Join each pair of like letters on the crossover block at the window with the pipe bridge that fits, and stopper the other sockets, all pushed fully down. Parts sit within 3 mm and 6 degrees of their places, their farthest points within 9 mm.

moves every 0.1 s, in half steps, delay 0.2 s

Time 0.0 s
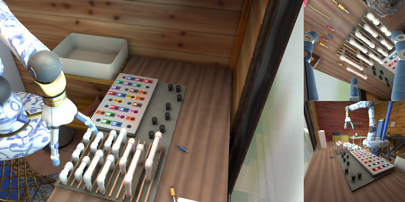C541 R443650383501600500514500599142t500418647i571541647m429541647e383572436

hold
B502504502
B506514506
B512527511
B517539516
B521547520
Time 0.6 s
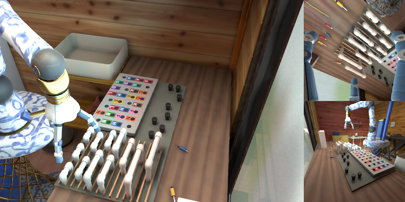C541 R446651387501600500513500599142t500418647i571541647m429541647e384572439

B523553522
B523555522
B522552521
B520546519
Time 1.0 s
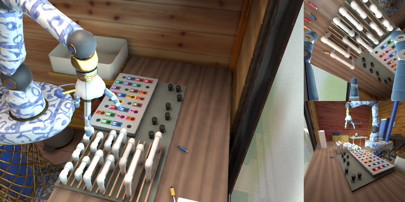C541 R461651413501600500506500600142t500418647i571541647m429541647e395572459

B516537516
B511525511
B505511505
hold
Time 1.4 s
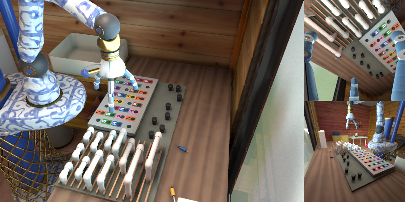C541 R473651438501600499501501600142t500418647i571541647m429541647e406572481

hold
hold
hold
hold
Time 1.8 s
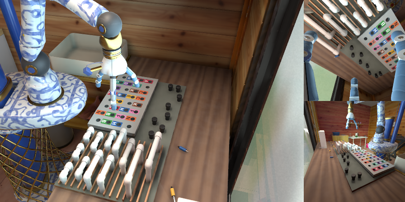C541 R474651439501600500501500600142t500418647i571541647m429541647e407572484

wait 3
R500504500500500502500
R500514500498502506500
R502524502495504510500e515506493
R502534502495506514500e521508486
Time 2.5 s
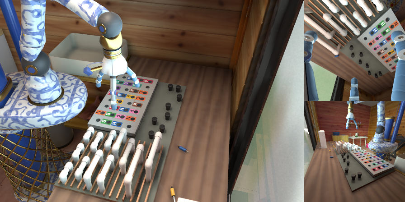C541 R474651439500600500501500600142t500418647i571541647m429541647e408573484

R500542500493506517500e529510482
R502552502493506519500e532514477
R502558504493508519500e536518469
R502562504493508519500e535520461
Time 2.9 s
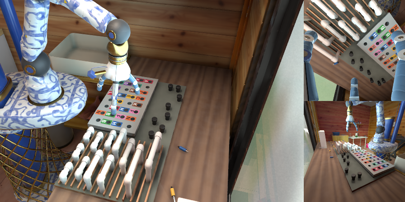C541 R474658439490599496504504600142t500418647i571541647m429541647e412574481

R502562504493508517500e532522453
R504560506495508512500e526524446
R509554507496506506500e519524440
R513546509498506502500e511524437
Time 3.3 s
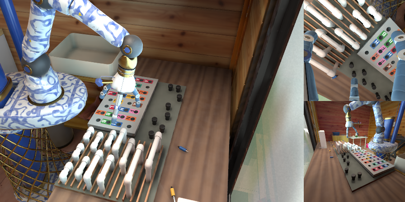C541 R474672440476597492509510599142t500418647i571541647m429541647e420579473

R517538511500508498500e503526436
R521526510501508492500e495524438
R521514508501508490500e488522443
R521506506501508488500e484520449
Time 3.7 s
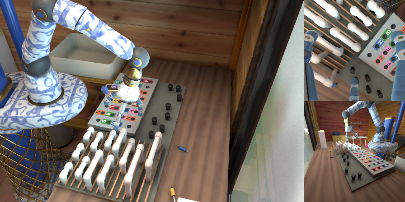C541 R477682441472596492515512598142t500418647i571541647m429541647e423584460

R520500504503508486500e480516455
R518494503503508488500e481512463
R514494501501506490500e486510473
R508496499502504494500e491506485
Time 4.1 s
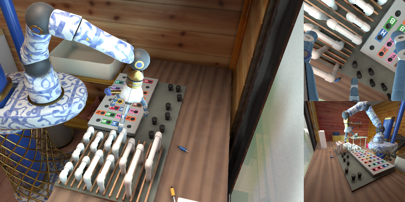C541 R481684443480598495522510597142t500418647i571541647m429541647e420589448

R502498500e495502492
hold
hold
R506500504t500501500i499500500m501500500
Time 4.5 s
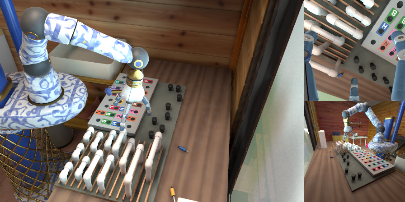C541 R483683443485599496526508596142t500418647i571541647m429541647e418590444

R512500505t500507500i494497500m506497500
R514502505t500512500i490494500m510494500
R512500505t500511500i490494500m510494500
R512500505t500509499i491495499m509495499
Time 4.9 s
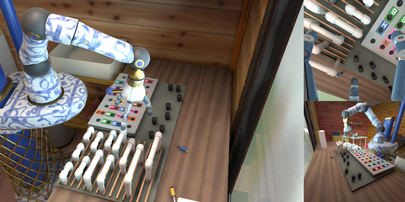C541 R485683444484599496526508596142t500420647i569540647m431540647e419591444

R514502505500500498500t500506500i491495500m509495500
R519506507t500505500i491494500m509494500
R521508508t500505500i490494500m510494500
R525512510t500507500i490494500m510494500
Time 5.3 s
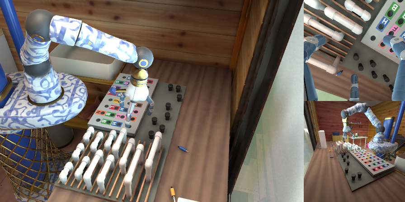C541 R488684444485599496526508596116t500433647i557533647m443533647e422592444

R525514508t500508500i490494500m510494500
R525512508t500508500i490494500m510494500
R525512510t500508500i490494500m510494500
R523516510t500508500i490494500m510494500
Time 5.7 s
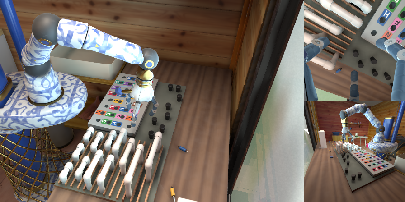C541 R493686446485599496526508596093t500441647i545526647m455526647e426595444

R521518508t500509500i489494500m511494500
R519520507t500510500i495497500m505498500
R519522507t500512500i495497500m505497500
R517524507t500512500i497498500m503498500
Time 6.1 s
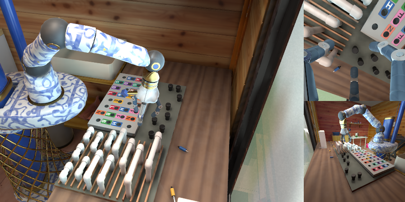C541 R498690448485599496526508596069t500451647i534519647m466519647e432599444

R517522507t500503500i495497499m505497499
R514522505t500513496i481489493m519489493
R512524505t500504500i499500500m501500500
R510524505t500511497i490495496m510494496
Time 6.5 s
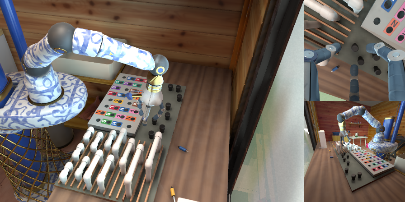C541 R502694450485599496526508596052t500463647i529516647m471516647e436603445

R508524503t500498502i509505503m491505503
R508522501i507504502e510518493
R506524504
R506522502
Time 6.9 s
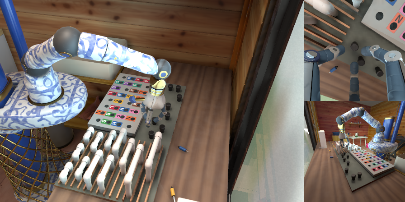C541 R504700451485599496526508596034t500472645i520512644m480511644e439606445

R504520502
R502516502500502498500
R502512502
R502510500
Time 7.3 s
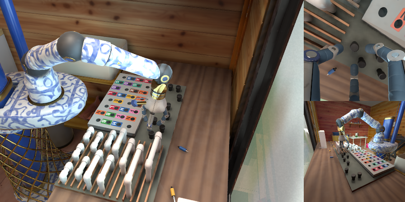C541 R506705451485599496526508596048t500468647i528516647m472516647e441610444

R502508500
R500508500
R500508500
R500506500
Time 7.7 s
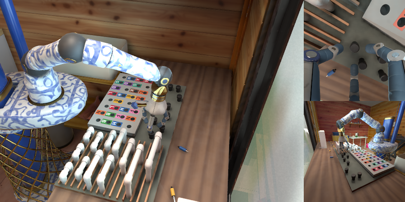C541 R506707451486599496527507596049t500468647i528516647m472516647e442611444

hold
hold
hold
R498528500t500506500i495497500m505497500
R498552500498500502500t500512500i490494500m510495500
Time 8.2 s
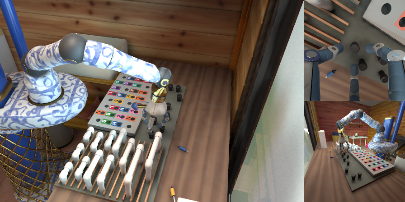C541 R506709451486599496527507596049t500468647i528516647m472516647e442611444

R498548500t500513500i489494500m510494500
R498530500t500512500i489494500m511494500
R498514500t500505498i494496498m506496498
Rt500515493i482489490m518489490
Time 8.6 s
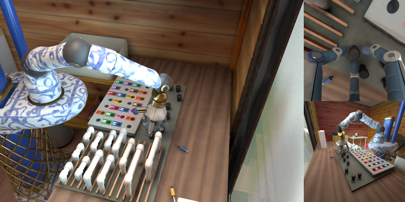C541 R506717451484599496527509596031t500477647i521512647m479512647e445615443

Rt500525484i470482477m530483477
R500500500t500531480i464479469m536480469
hold
hold
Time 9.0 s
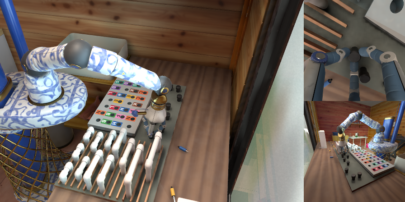C541 R505718451485599495527509596020t500483646i516509646m484509646e445616443

R492480503
R482460505500502500500
R457448513500508500500e460450497
R431448521500512500500
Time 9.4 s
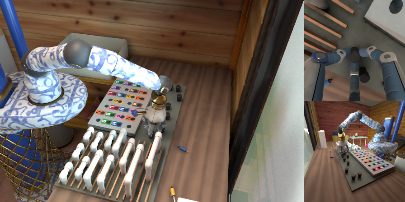C541 R505717451485599495527509596019t500484645i516509645m485509645e445615443

R416454527500514500500
R410464529502514500500
R406474531502516502500
R404482532500516502500
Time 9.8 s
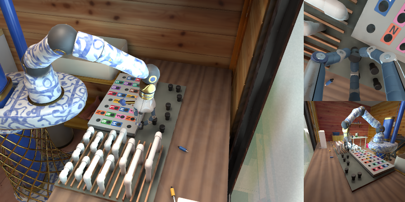C541 R492706456486599496534509594019t500484645i516509645m485509645e434601444

R404488532500516502500e441450521
R404492532502516502500
R404498530502516502500
R404506532502516502500
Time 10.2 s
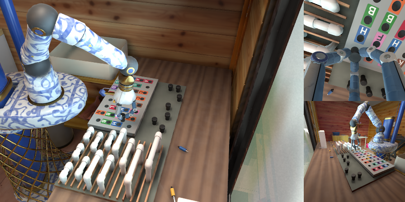C541 R472702463486599498544509589019t500484645i516509645m485509645e420588449

R412518529502514502500
R424528524500512502500
R449530516500510502500
R475526510
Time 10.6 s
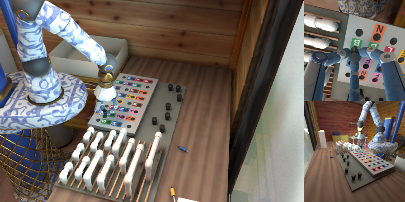C541 R452704469486599500554508584019t500484645i516509645m485509645e410580456

R490514503
hold
R500500500
hold
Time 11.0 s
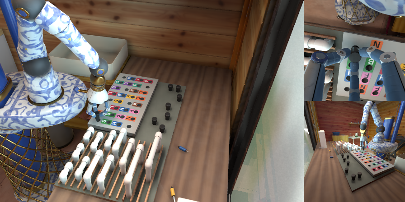C541 R444709472485599501558508581019t500484645i516509645m485509645e410579457

R500502500i465478469m534479471
R500506502502500498500
R502512502502500496500
R502516502
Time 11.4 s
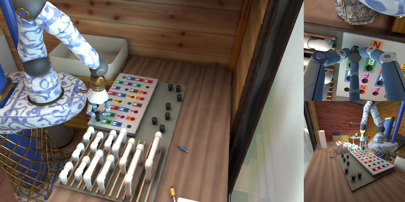C541 R444709472485599501558508581019t500484645i516509645m485509645e411580457

R502516500
R500520500
R500526500
R500532500
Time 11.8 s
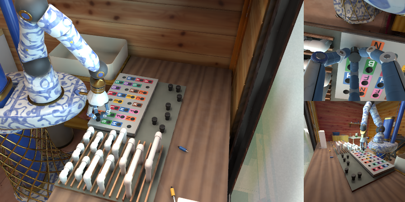C541 R445712472486599502558507581019t500483645i515509645m485509645e413581456

R500532500
R500522500
Ri464480470
hold
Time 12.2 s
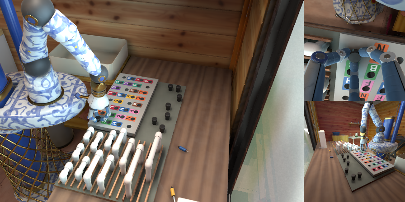C541 R445717472486599501558507581018t500483645i516509645m485508644e418584454

hold
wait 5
R496508498t500526485i468482476m530483478
R496502498t500511495i485491493m514492493
Rt500499500i500499500m501500500
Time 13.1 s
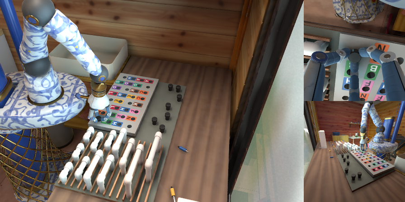C541 R445717472487599501558506581018t500483645i516509645m485508644e418584455

Rt500499500i501500500m500500499
Rt500498500i501500500m499500500
Rt500498499i501500499m499500500
Rt500497500i502501499m497501501
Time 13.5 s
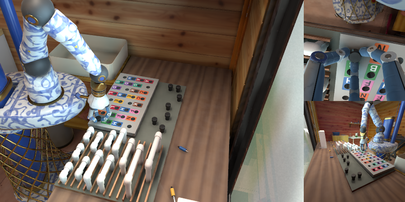C541 R445717472487599501558506581022t500482645i518510646m484510644e417584455

Rt500497500m496501501
R498498500t500498500
R500484500m496501502
R502470500m497501501e470488502
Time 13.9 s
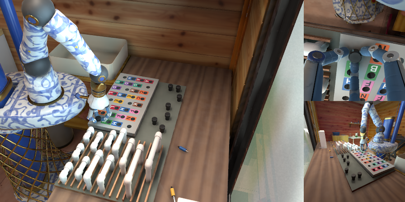C541 R445717472487599501558507581026t500479645i519511645m484510643e418584455

R498470500t500499501i501500501m499501501
R494476500t500498501i501501501m499501501
R496486500t500497501i502501501m498501501
R498496500m498501501
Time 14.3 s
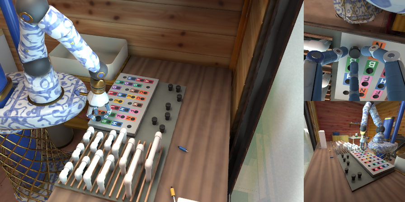C541 R445712472487599501558507581029t500478645i520512645m480511645e413581456

hold
Rm499501501
Rt500502501i499499501m501500501
Rt500504501i497498501m503498501
Rt500504500m504498500
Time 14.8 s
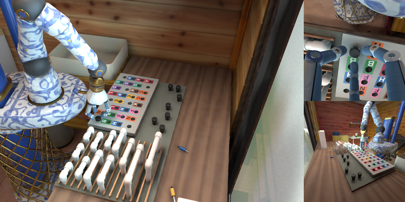C541 R444711472487599501558507581034t500475646i522513646m478513646e411580457

Rt500506500i495497500m505497500
Rt500506500i495497500m505497500
Rt500505500i495497500m505497500
Rt500505500i495497500m505497500
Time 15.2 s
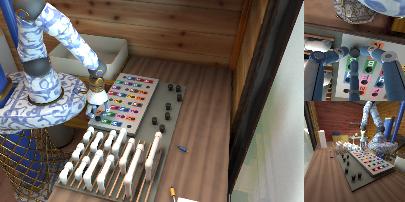C541 R444711472487599502558507581025t500480647i518510647m482510647e411580457

Rt500505500i495497500m505497500
Rt500505500i495497500m505497500
Rt500505500i495497500m505497500
Rt500506500i494497500m505497500
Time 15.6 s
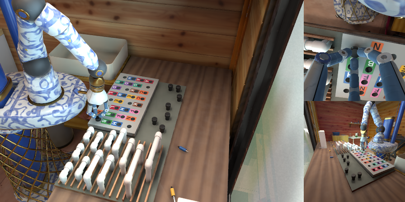C541 R444711472487599502558507581012t500487647i513507647m488507647e411580457

Rt500505500i494497500m505497500
Rt500506499i494497499m505497499
Rt500509495i489493493m511493493
Rt500505497i493496496m507496496
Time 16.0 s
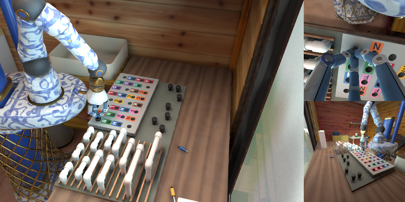C541 R444711472487599502558507581001t500492647i507504648m492504648e411580457

Rt500505498
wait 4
Rt500504498m506497497
Ri494497497
hold
R500506500
R500512500
R500514500
R500512500
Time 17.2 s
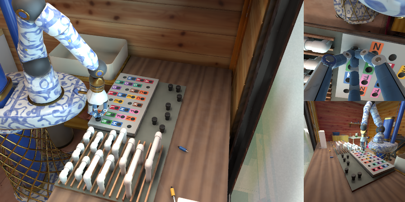C541 R444711472487599501558507581000t500493647i506504648m493504647e411580456

R498514500m505497497
R498518500t500504497
R498518498i495497497m505498498
Rt500507496i492496495m508496496
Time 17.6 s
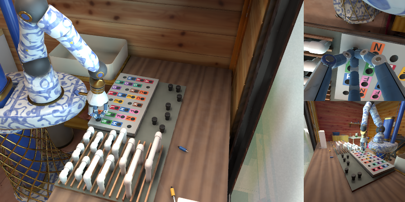C541 R444713472487599502558506581000t500493647i506504647m494503646e413581456

Ri492496496
hold
R500512500t500507497
R510498497500500500500t500500499i499499499m500500499
R528480494500500498500t500486500i512507501m487508501
R559464489500500496500t500481500i520512501m479512501
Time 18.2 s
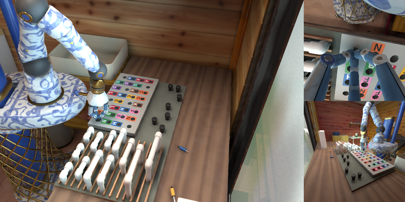C541 R444713472487599502558506581000t500492647i506503646m495503645e413582455

R587460487500500496500t500477500i520512500m479512501
R603470484500500494500
R609480484500500494500
R609488482500500494500t500498500i503502500e548536474
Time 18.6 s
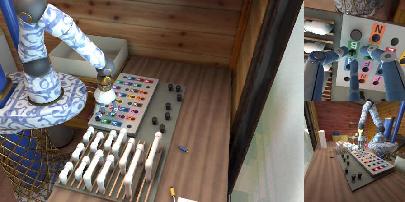C541 R456707470489599502558505581034t500475647i521512647m478512647e413582455

R609496482497500492500e552542476
R609500482497502492500
R609500484497500492500
R609504484499500492500
